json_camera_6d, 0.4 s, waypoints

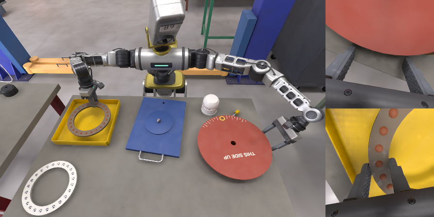R -379 -30 937, 4 73 69, -7 69 -72, 31. L 508 153 808, -49 61 62, -12 -75 65, 80. Base. Camera 762, -4 -65 -76
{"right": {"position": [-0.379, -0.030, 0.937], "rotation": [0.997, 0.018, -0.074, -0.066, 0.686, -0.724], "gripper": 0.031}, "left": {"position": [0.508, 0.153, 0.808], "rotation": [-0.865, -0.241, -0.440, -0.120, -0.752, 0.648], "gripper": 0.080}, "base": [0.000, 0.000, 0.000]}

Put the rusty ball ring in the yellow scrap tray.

{"right": {"position": [-0.407, -0.013, 0.976], "rotation": [0.998, 0.015, -0.060, -0.054, 0.680, -0.731], "gripper": 0.000}, "left": {"position": [0.509, 0.153, 0.808], "rotation": [-0.865, -0.240, -0.440, -0.121, -0.752, 0.648], "gripper": 0.080}, "base": [0.000, 0.000, 0.000]}
